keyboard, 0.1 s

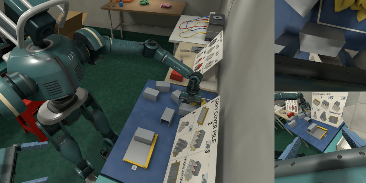R -310 491 207, 87 35 35, 38 -1 -93, 110. L 272 765 622, -8 98 -20, 92 0 -39, 94. Base. Camera 826, -3 70 72, 100 4 0

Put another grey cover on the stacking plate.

L> a2 r21 w1 x8
